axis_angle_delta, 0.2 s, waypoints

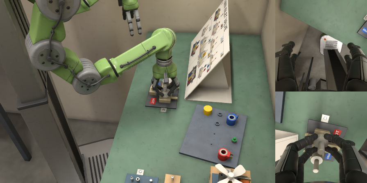R 394 -137 58, 0 0 -100, -98 21 0, 13, tips 19 -15 145, 18 15 145, -18 15 145, -18 -15 146. L 349 206 190, 0 0 -100, 0 -100 0, 126, tips 18 74 147, 18 -74 147, -18 -74 147, -18 74 147. Base. Camera 136 -987 908, 12 72 -69, 96 -25 -9

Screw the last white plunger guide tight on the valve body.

right position: 0.0 0.0 0.1; rotation: 0.00 0.00 -1.00 28.5; gripper: 0.0; thumb: 0.0 1.4 -0.6; index: 0.0 -2.1 -1.0; middle: 0.0 -2.2 -1.0; ring: 0.0 2.2 -1.0
left position: 0.0 0.0 0.0
base: 0.0 0.0 0.0
